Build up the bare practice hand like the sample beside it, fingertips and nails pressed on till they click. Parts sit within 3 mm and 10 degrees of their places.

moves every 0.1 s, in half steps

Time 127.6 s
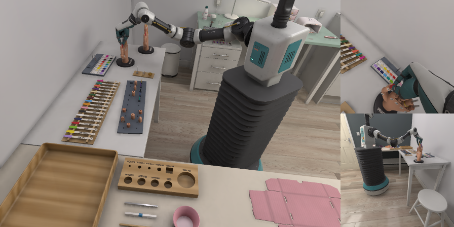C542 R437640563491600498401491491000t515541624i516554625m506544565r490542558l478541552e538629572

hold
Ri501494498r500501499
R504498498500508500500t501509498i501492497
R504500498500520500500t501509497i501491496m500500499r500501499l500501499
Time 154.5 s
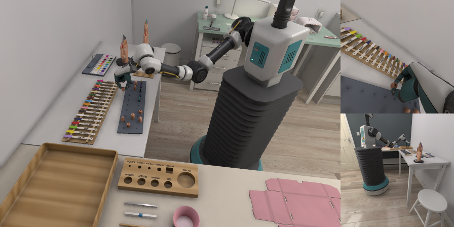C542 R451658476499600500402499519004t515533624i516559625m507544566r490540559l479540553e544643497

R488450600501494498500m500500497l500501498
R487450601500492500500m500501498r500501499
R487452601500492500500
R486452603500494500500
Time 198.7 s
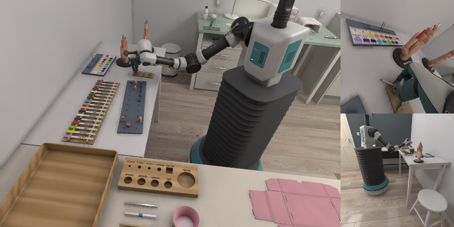C542 R457677545498600499450500587002t515535624i516558625m507545563r490542556l478542551e545655541

R503466500m500500499
R501464498
R501464498t506519493i499480491
R503466500
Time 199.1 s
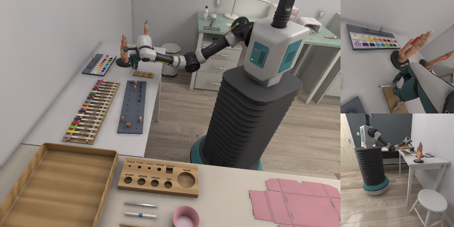C542 R457670545498600499450500587000t511536624i521557626m507545563r490543556l478542551e543653541

R503470500t509519493
R503476500
R503484500
hold
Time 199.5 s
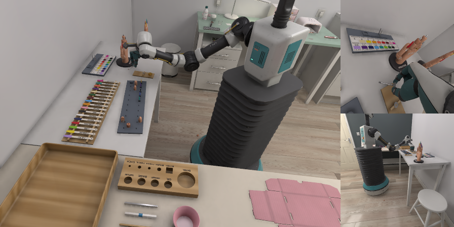C542 R457666545498600499450500587001t515535624i519558626m507545563r490543556l478542551e542652540

R503494500
hold
hold
hold
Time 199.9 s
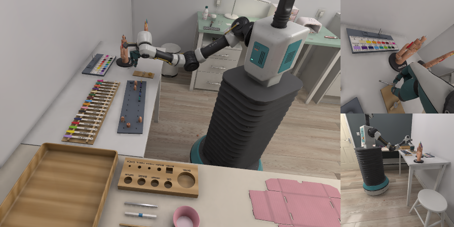C542 R457666545498600499450500587002t516535624i519558626m507545563r490543556l478542551e542652540

hold
hold
R503506500502506501500
R503518500503512502500
R506528499506518502500t505520492i500480492
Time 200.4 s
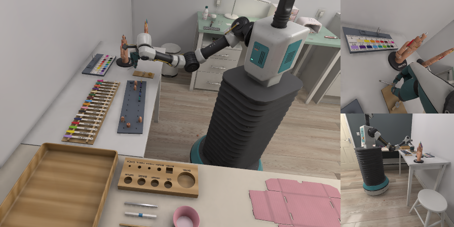C542 R457669546497600501455498589002t516535624i519558626m507545563r490543556l478542551e542652539

R506532499506522502500
R506534499504518501500
R503532500504510501500
R503528500
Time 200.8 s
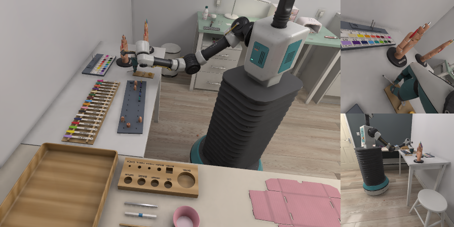C542 R457676546497600504465495593001t521536624i516559626m507545562r490543556l478542551e543654536

R503518500t499518493i504480492
R504508501
R503500500
R501496498499500502500t498518493i501479491
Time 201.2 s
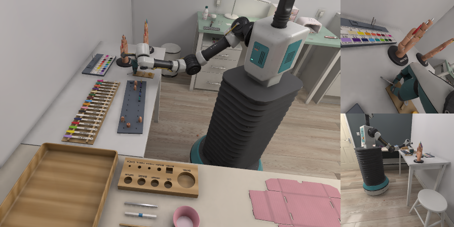C542 R457679546497600504465495593001t519536624i518559626m507545562r490543556l478542551e544655536

hold
hold
hold
Rt500510497i502489496
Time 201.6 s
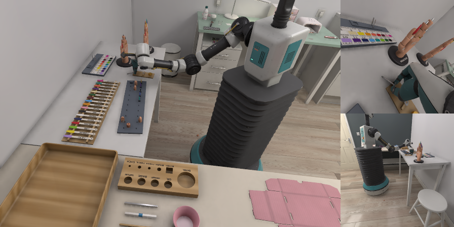C542 R457679546497600504465495593001t518536624i516559626m507545562r490543556l478542551e544655536

Rt501500500i499500500
Rt500498500i499502500
Rt500496500i499504500
Rt499495500i499505499m500500502r500499502l500499501
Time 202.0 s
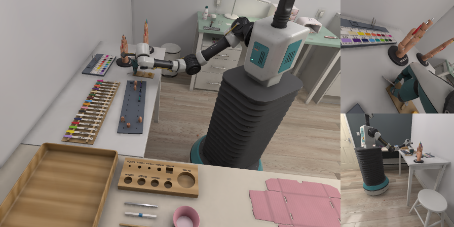C542 R457679546496600504465495593006t518533624i515562626m507545563r490543556l478542551e544655536

Rt498494500m500497504r500496504l500500503
Rt497496500i500502499m500500505r500499505l500499504
Rt497497500m500498505r500499503
Rt497498500i500499500m499500507r500501504l501497504
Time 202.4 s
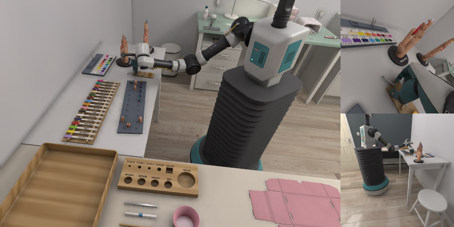C542 R457678546496600504465495593011t516528624i515565625m507543568r490541561l478540555e544655536

Rl501498503
Rt498499501m500501504r499501503l501499503
Rr500500502
hold
Rm500500501r500499501l500500501
Rr500499501
Rt499499500
hold
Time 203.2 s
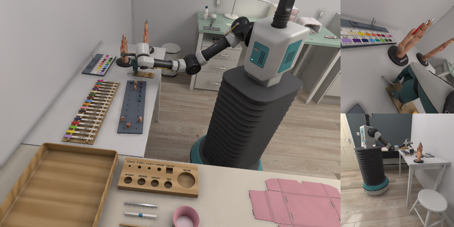C542 R457678546496600504465495593011t515528625i515565625m507543574r490540566l479539560e544654536

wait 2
R504496501498504506500
R504494501494508511500
R507494501492510517500t500499500
R507494501490512520500t500501500
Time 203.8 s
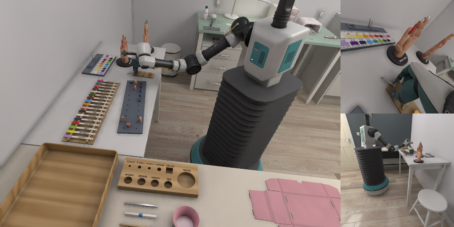C542 R457678546490600501469496595012t514528625i515565625m507543574r490540566l479539560e546656538

R507496501490514523500t501502500
R506496499490512520500
R506498499492510517500
R504498501493508512500
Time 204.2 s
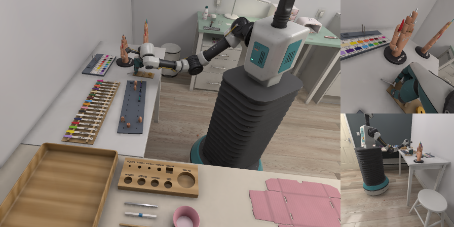C542 R458678546477597496477499597010t515529625i515565625m507543574r490540566l479539560e549659542

hold
hold
R503496500502500501500
R503496500
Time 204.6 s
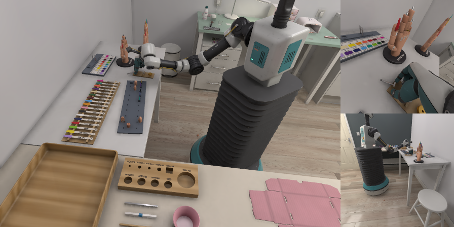C542 R458678546473596494480500598010t515530625i515565625m507543574r490540566l479539560e550659543

hold
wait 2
R500494500
hold
hold
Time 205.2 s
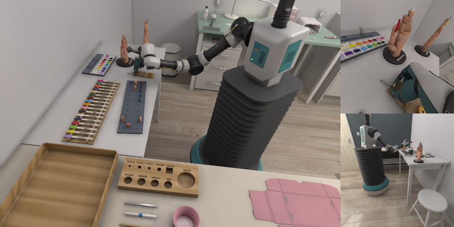C542 R458678546473596495480500598009t515530625i515565625m507543574r490540566l479539560e550659542

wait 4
R501496498t500506500i500496500
hold
Rt500506500i501495500
Rt500506500i501495500
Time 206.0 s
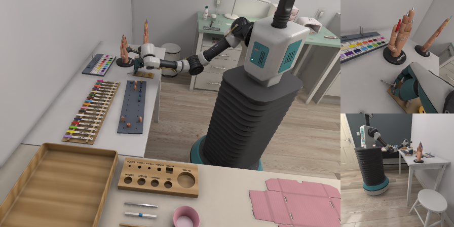C542 R457678546473596495480500598003t515534625i516561626m507543574r490540566l479539560e550659542

Rt500503499i500498499
Rt501507497i501494498m500500498r500500499l500501499
Rt501511495i501490496m500500497r500500497l501500497
Rt501511496i502489496m500500497l501501497
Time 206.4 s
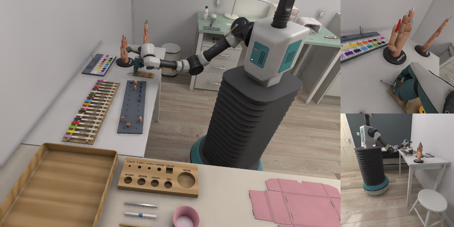C542 R457678546473596495480500598001t515536624i516560625m507544572r490540564l479539558e550659542

R503496500m500500497r500500497
Rt501511497m500500497r500500497l501500498
Rm500500497l500500498
Ri501490497m500500497r500500497l500500498
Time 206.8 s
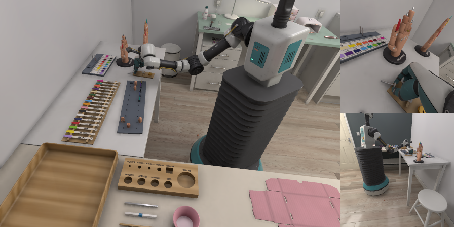C542 R457678546473596495480500598001t515536624i516560625m507544568r490540561l479540555e550659542

hold
Rm500500497r500501497l500501498
hold
Rm500500497l500501498
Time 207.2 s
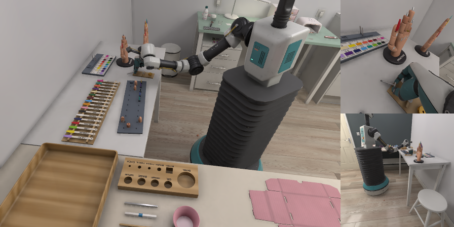C542 R457678546473596495480500598001t515536624i516560625m507544565r490541557l479541552e550659542

Rr499501498l500501498
R503492500
R503486500m500501499r499501499
R503478500
R503474500
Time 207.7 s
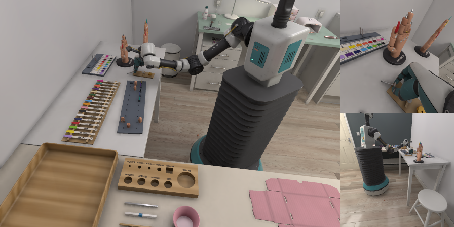C542 R457676546473596495480500598001t515536624i516560625m507545563r490542556l478542551e549658542

R503474500
R504476498498496499500
R504478498498490499500
R506478499498486496500
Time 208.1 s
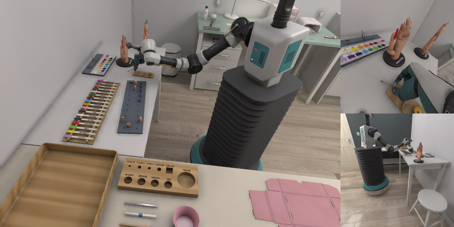C542 R458673546474596494478500598001t515536624i516560625m507545563r490542556l478542551e548657543

R508480499498480496500
R510480497498474493500
R512482497498470493500
R512480497498466493500
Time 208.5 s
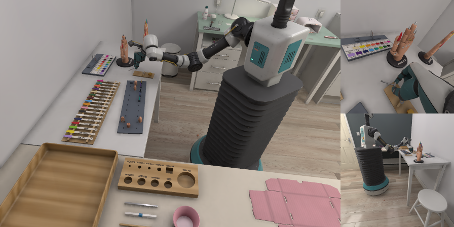C542 R459669545480597488461503592001t515536624i516560625m507545563r490542556l478542551e549657549

R514482495497462490500
R514482495497460490500
R514484495497460490500
R512484494500460490500
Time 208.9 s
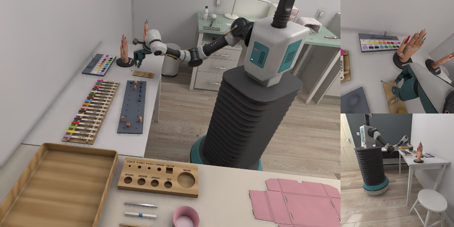C542 R462666544490598482438508578001t515536624i516560625m507545563r490542556l478542551e550654560

R512484494500462490500
R513486493500462490500
R513486493500462490500
R512486494502460491500
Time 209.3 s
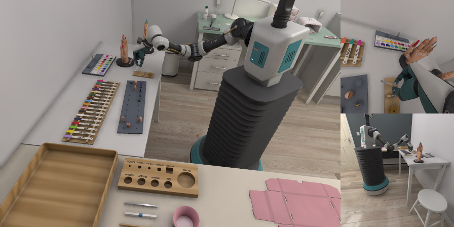C542 R465664543503598482420513558001t515536624i516560625m507545563r490542556l478542551e550649568

R512486494502460491500
R513488493503460492500
R513488493505462491500
R513490493505462491500
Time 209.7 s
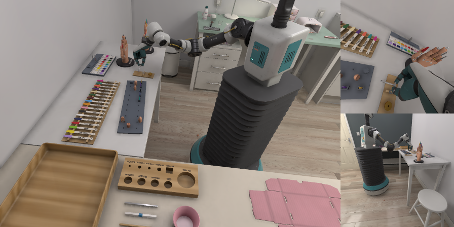C542 R467663542513598487407517534001t515536624i516560625m507545563r490542556l478542551e550645573

R513490493505462491500
R515490491505460494500
R515490491505460494500
R513492493508460493500
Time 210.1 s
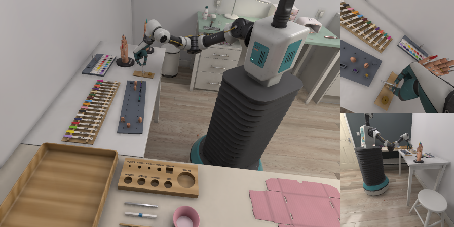C542 R470662541521598496403522508001t515536624i516560625m507545563r490542556l478542551e550642576

R515492491508462493500
R515492491508462493500
R515492491506462495500
R515494491508460496500
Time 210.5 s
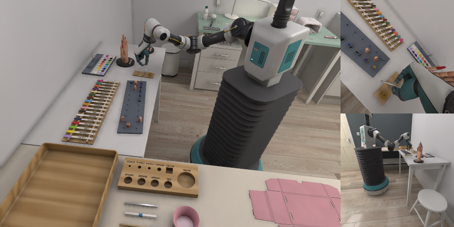C542 R473661540526596507405526482001t515536624i516560625m507545563r490542556l478542551e548641575

R516494489509460495500
R516496489509460495500
R515496491508464496500
R515494494508468499500
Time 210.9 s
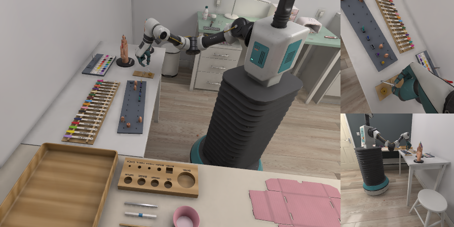C542 R475661538525595521414531459001t515536624i516560625m507545563r490542556l478542551e547642573

R513494493507472501500
R512496494506476499500
R509496495504482498500
R508496496503488500500
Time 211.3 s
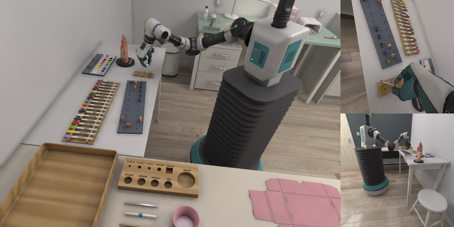C542 R477660538521593529423534446001t515536624i516560625m507545563r490542556l478542551e547643572

hold
hold
R503496500500500500500
hold
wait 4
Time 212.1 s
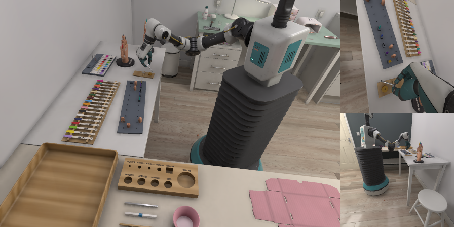C542 R477660538520593530424534444001t515536624i516560625m507545563r490542556l478542551e547643572

B498499501
B494498505
B487495510
B479492515
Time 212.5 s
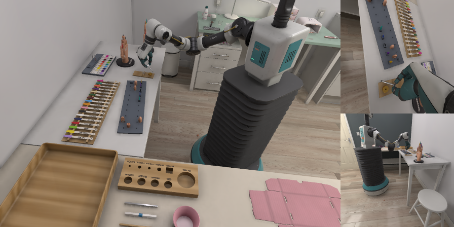C542 R479660537520593530425534443001t515536624i516560625m507545563r490542556l478542551e548643573

B472488520
B466486525
B461483529
B456481533
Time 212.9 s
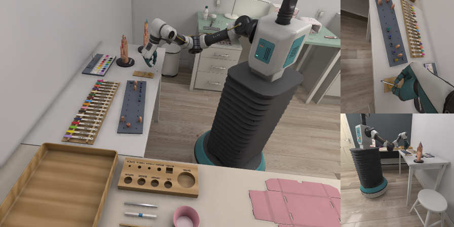C542 R486660539517593531430534438001t515536624i516560625m507545563r490542556l478542551e551642579

R501496498t502510497i502489496r500501500 B452479536
B447478539
B445477540
B442475543
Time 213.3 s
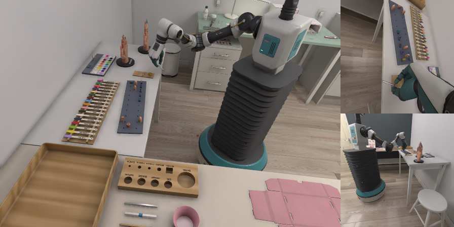C542 R495660541514593533437534430002t516536624i516560625m507545563r490543556l478542551e556643588

B443474543
B443475543
B443475542
B445476541
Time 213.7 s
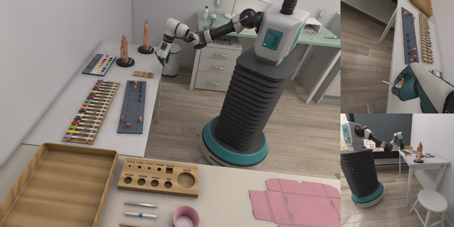C542 R505660545510593535446534423002t516536624i516560625m507545563r490543556l478541551e560643598

B448478539
B452480536
B457481532
B461483529
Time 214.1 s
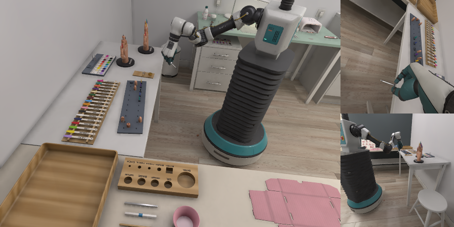C542 R513660549506593535453534418002t516536624i516560625m507545563r490543556l478541551e562643608

B466486526
B472489521
B479491515
B486494510
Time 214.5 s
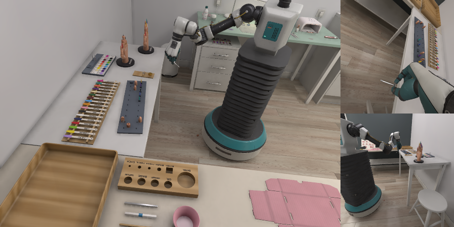C542 R518660552504593536459534415002t516536624i516560625m507545563r490543556l478541551e563643614

hold
hold
hold
hold
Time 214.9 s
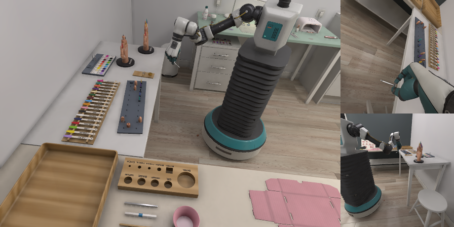C542 R518660551504593536459534415002t516536624i516560625m507545563r490543556l478541551e563643614

hold
hold
R504502501500498500500
R507510498500496500500
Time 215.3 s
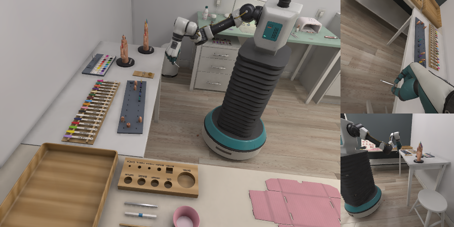C542 R518661552504593536460534415002t516536624i516560625m507545563r490543556l478541551e563643615

R511522496500494500500
R512532497501492498500
R515544497500488497500
R520556498500486497500
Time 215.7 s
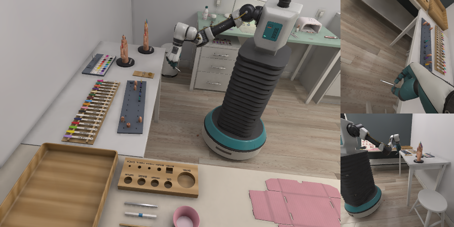C542 R520669551502593536467535412002t516536624i516560625m507545563r490543556l478541551e566646615

R523566500501486496500
R526578502501484496500
R528592506501482493500
R530600511501482493500
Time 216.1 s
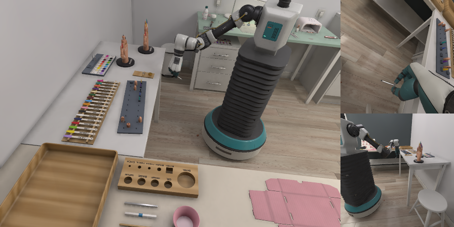C542 R525687552502593537479537410002t516536624i516560625m507545563r490543556l478541551e572652618

R533606516501482493500
R538610519499482494500
R537608524499484494500
R536604528499484494500
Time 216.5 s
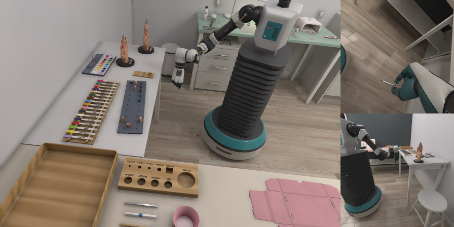C542 R532709556502593538491538408002t516536624i516560625m507545563r490543556l478541551e580659621

R538604529498486496500
R537600531498486496500
R539600535500488497500
R539596535498488499500
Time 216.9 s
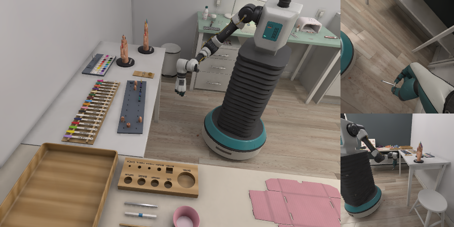C542 R539731562501593537501537407002t516536624i516560625m507545563r490543556l478541551e589665624

R539592535498488499500
R539588535498488499500
R540586536499490502500
R540584534499490502500
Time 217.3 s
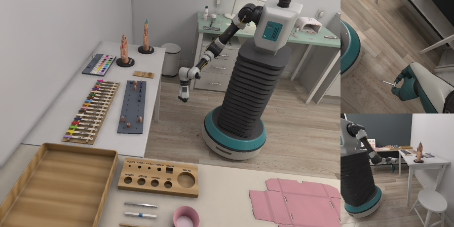C542 R547750570498593536509536407002t516536624i516560625m507545563r490543556l478541551e597669625

R541582532499490502500
R539576531498490503500
R542574530499490504500
R542572528499488504500
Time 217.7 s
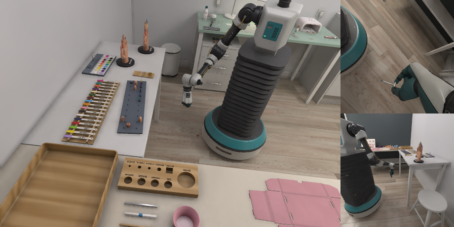C542 R555767576494593536515536408002t516536624i516560625m507545563r490543556l478541551e604672624

R544570524499488504500t500511497
R544564522499488504500
R547564521499488504500
R548560517501488506500
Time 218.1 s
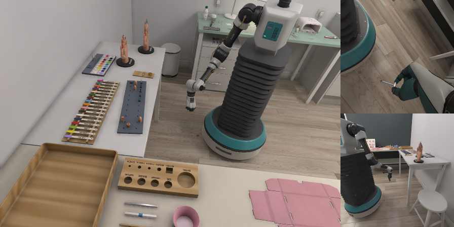C542 R564781581489593534522536409002t515536625i516560625m507545563r490543556l478541551e610675620

R547556514501486506500
R545550510501486506500
R545546510501488506500
R544538506501488506500
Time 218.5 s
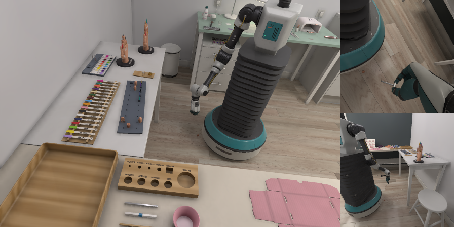C542 R573792583482592534529538412002t515536625i516560625m507545563r490543556l478541551e615677614

R539530505500490503500
R533524503500490503500
R528518504500492503500
R524514501500494503500
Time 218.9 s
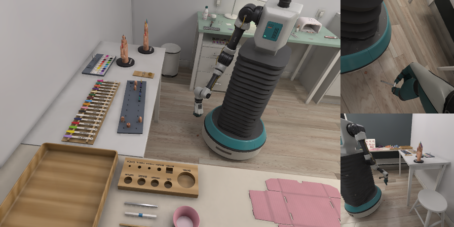C542 R579797583478592533534538414002t515536625i516560625m507545563r490543556l478541551e618678611

R517510501502496501500
R512504501
R506500502500498500500
hold
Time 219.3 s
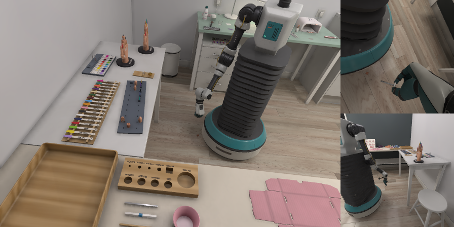C542 R581799584477592532535539415002t515536625i516560625m507545563r490543556l478541551e619678609

hold
hold
Rt502511496i501490497
hold
R500498497
